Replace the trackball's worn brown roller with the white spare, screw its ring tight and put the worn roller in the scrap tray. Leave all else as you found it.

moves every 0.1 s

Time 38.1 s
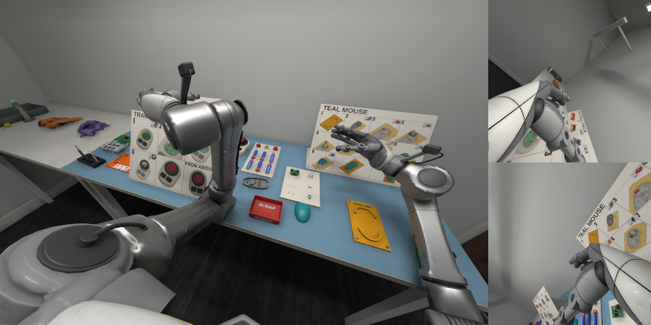C539 R577567367406490533533503594104t509490633i525612635m507613635r489613631e609621255 L452532366503509600600500497104t509510633i525388635m506387635r489387631e477612334 E526539

R499499499 L499499499
R499497499 L499497499
R499491499e499492501 L500492499e500495498
R499484499e499484501 L500484499e499488497
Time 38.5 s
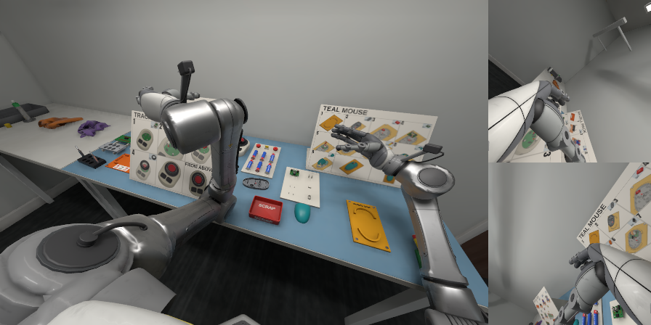C539 R576566367406490533533503594104t509490633i525612635m507613635r489613631e609621255 L452532366503509600600500497104t509510633i525388635m506387635r489387631e477612335 E526539

R499477498e499478501 L499477498e499480498
R499472498e501475503 L499472498e501475502
R500471499e502474504 L499471499e503473503
R500474500e501476503 L500474499e501476501
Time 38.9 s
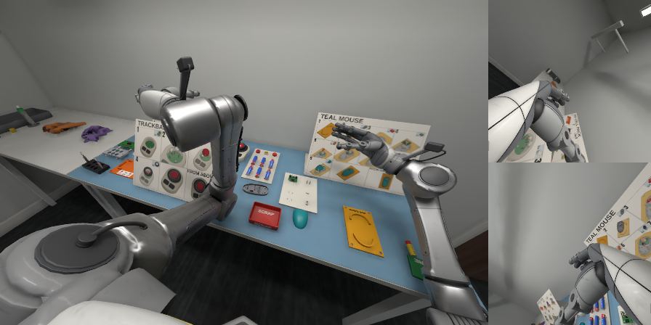C539 R577565367406490533533503594104t509490633i525612635m507613635r489613631e610621256 L452530366503509600600500497104t509510633i525388635m506387635r489387631e478611336 E526539

R500478499e499478502 L499478499e499481498
R499478499e498479501 L499479499e499482497
R499477499e499478501 L499477499e500481498
R499477499e499477502 L499477498e500480498
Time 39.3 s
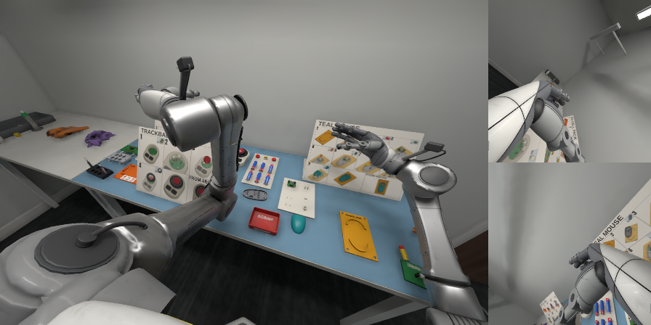C539 R576565367406490533533503594104t509490633i525612635m507613635r489613631e610621256 L452531366503509600600500497104t509510633i525388635m506387635r489387631e478611336 E526539

R499477499e499477501 L499477498e499480498
R499477499e499477501 L499477499e499481498
R499479499e498479501 L500479499e498483496
R500485499e496483500 L500486499e496490493
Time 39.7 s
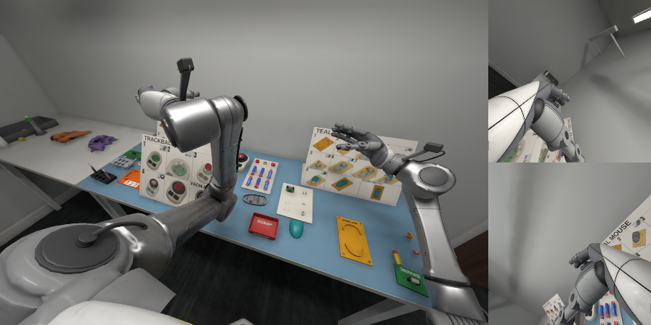C539 R576566367406491533533503594104t509490633i525612635m507613635r489613631e609621255 L452531366503509600600500497104t509510633i525388635m506387635r489387631e478611336 E526539

L499493498e496498494
L499498499
R499499499
hold
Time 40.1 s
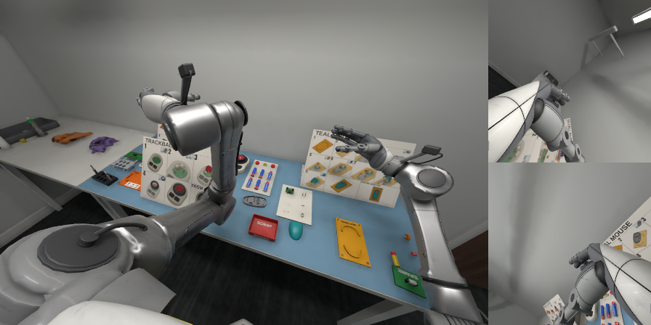C539 R577567367406490533533503594104t509490633i525612635m507613635r489613631e609621255 L452533366503509600600500497104t509510633i525388635m506387635r489387631e477612334 E526539

hold
E498500
E485501
E459503
E426505
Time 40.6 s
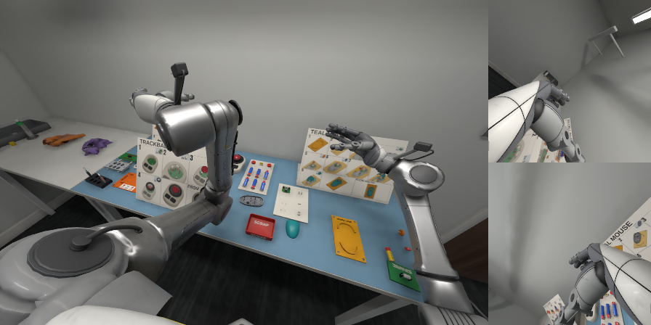C539 R569567371405490528528503596104t509490633i525612635m507613635r489613631e607621261 L445533364498509600600500502104t509510633i525388635m506387635r489387631e472612333 E524539

E393507
E366508
E349510
E343510
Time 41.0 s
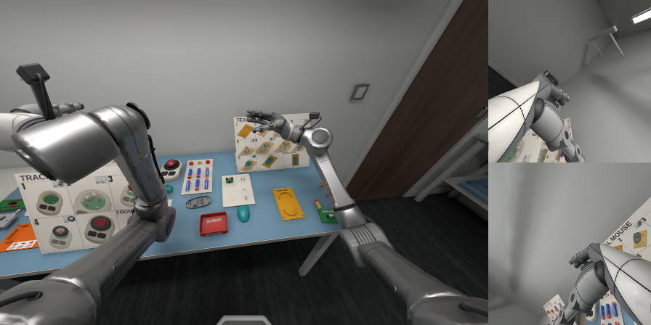C541 R495566387403490480479503598104t509490633i525612635m507613635r489613631e580620308 L388532322451509587587500549104t509510633i525388635m506387635r489387631e426611308 E495541

E349510
E366509
E394507
E430504
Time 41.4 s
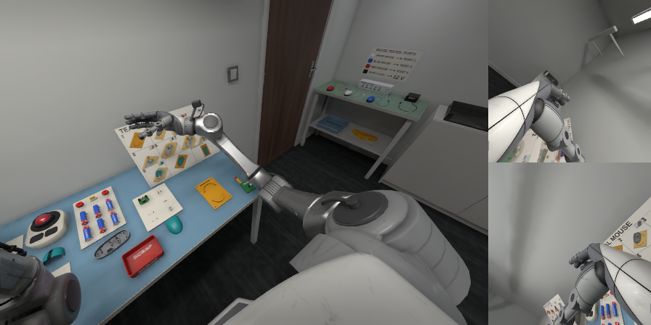C543 R409565358430490429429503570104t509490633i525612635m507613635r489613631e524619340 L356531245411509545545500589104t509510633i525388635m506387635r489387631e396611254 E462543

hold
hold
hold
hold
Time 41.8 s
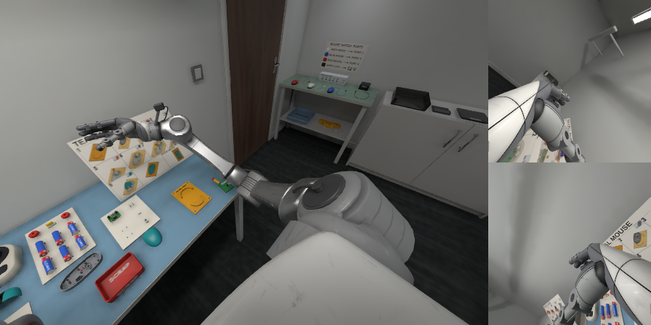C544 R394565346440490421420503560104t509490633i525612635m507613635r489613631e510619342 L356531227406509533533500594104t509510633i525388635m506387635r489387631e394611241 E454543

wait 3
Ri499500500m500498500
Ri497500500m499479498r499489501
Ri494500500m498453484r499455493
Ri493500500m500443458r500437468
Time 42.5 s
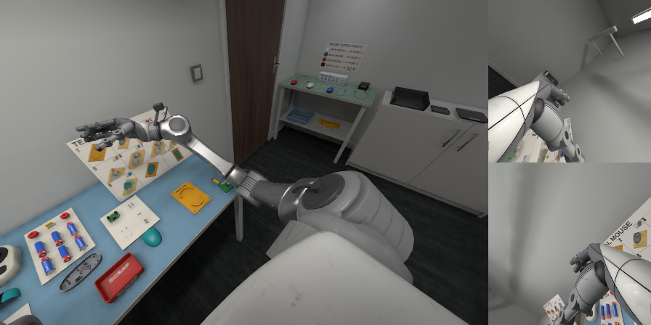C544 R394565346440490421420503560093t509490633i521612635m505587631r488594632e510619342 L356531227406509533533500594104t509510633i525388635m506387635r489387631e394611241 E454543

Rm501460455r501448444
Rm502484469r502478451
Rm501496488
Rm500499493r500501492
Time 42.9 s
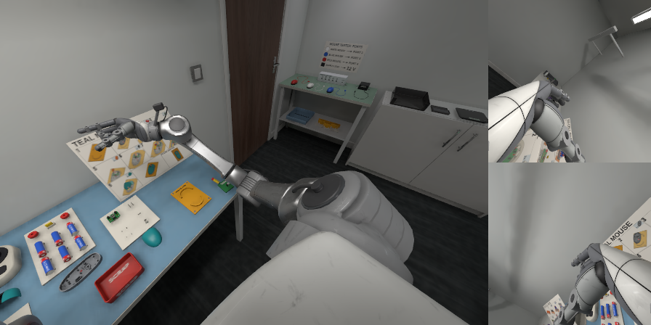C544 R394565346440490421420503560073t509490633i517611635m507547585r489543574e510619342 L356531227406509533533500594104t509510633i525388635m506387635r489387631e394611241 E454543

Rm500500495r500500498
R501498499
R502496499498499500500
R505491499495498501500e502497504
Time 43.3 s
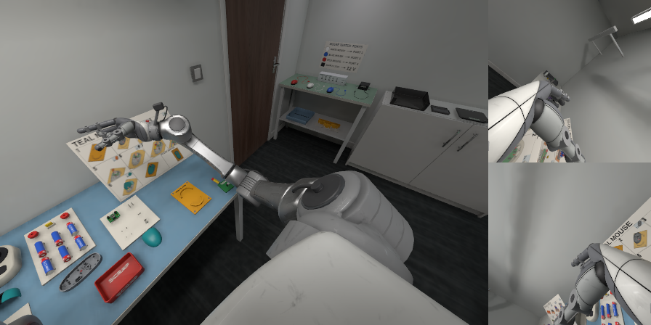C544 R394565346440490421420503560073t509490633i517611635m507547581r489544572e510619342 L356531227406509533533500594104t509510633i525388635m506387635r489387631e394611241 E454543

R507486499492498502500e505495507
R510481500488497502500e507494509
R513477502484495501500e508492511
R514474503480493501500e510490513
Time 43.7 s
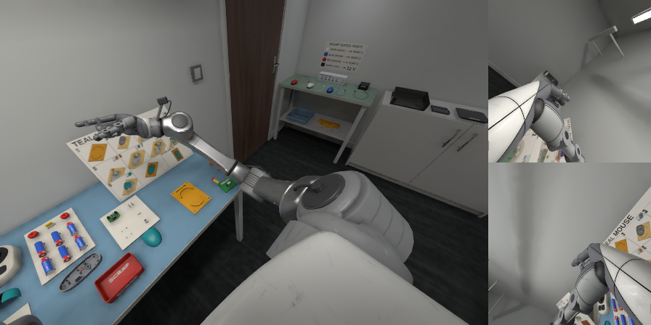C544 R397557346444476421417511555073t509490633i517610635m507547581r489544572e513617346 L356531227406509533533500594104t509510633i525388635m506387635r489387631e394611241 E454543

R516472505477492500500e512488515
R517471509473492499500e515486516
R517471513469491498500e517484517
R516473518465490496500e519482518
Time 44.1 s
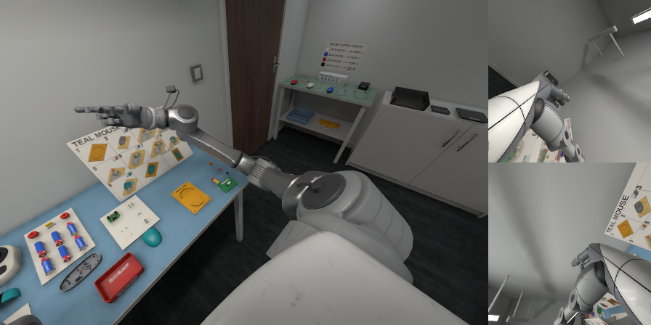C544 R404545350452448429412530537073t509490633i517610635m507547581r489544572e520611353 L356531227406509533533500594104t509510633i525388635m506387635r489387631e394611241 E454543

R514477523462490493500e520481518
R512482529459490491500e522478518
R509488534456491489500e524476518
R506497540453492486500e526474517
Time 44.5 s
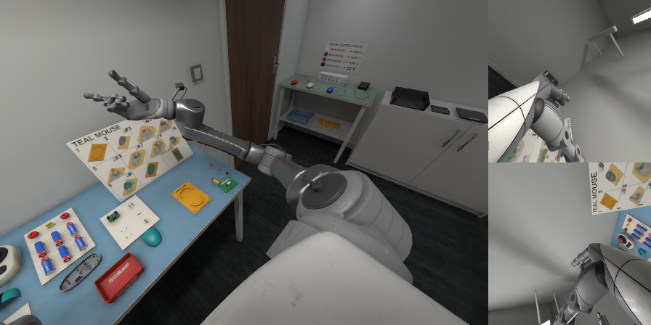C544 R409536364452421461415552500073t509490633i517610635m507547581r489544572e530601361 L356531227406509533533500594104t509510633i525388635m506387635r489387631e394610241 E454543

R504508544450493484500e527472516
R504519548448495482500e529469515
R505531549446498480500e530469513
R508542549445501478500e530467511
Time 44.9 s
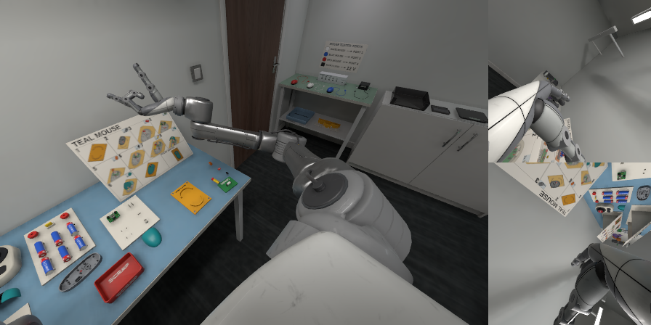C544 R410544386433427515430554452073t509490633i517610635m507547581r489544572e543589367 L356531227406509533533500594104t509510633i525388635m506387635r489387631e394610241 E454543

R513553547445504478500e530466509
R520562544445507478500
R528569538445509478500
R537572532446512478500
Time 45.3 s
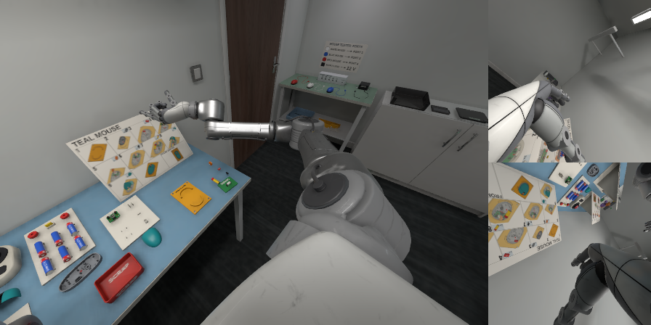C544 R417571406422481559438523425073t509490633i517610635m507547581r489544572e555576369 L356531227406509533533500594104t509510633i525388635m506387635r489387631e394611241 E454543

R545571525448515478500
R552567517451517480500e526465499
R558561511454519481500e524469497
R560554504457520482500e522467496
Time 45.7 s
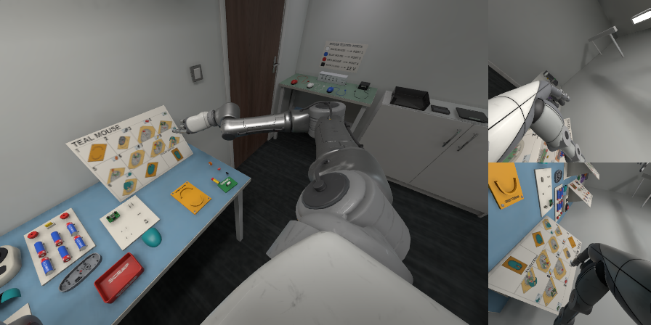C544 R438602415441547565423491437073t509490633i517610635m507547581r489544572e567563369 L356531227406509533533500594104t509510633i525388635m506387635r489387631e394611241 E454543

R561543502462521484500e520467495
R560534500467521486500e519469494
R557524498472519488500
R551517497476517489500
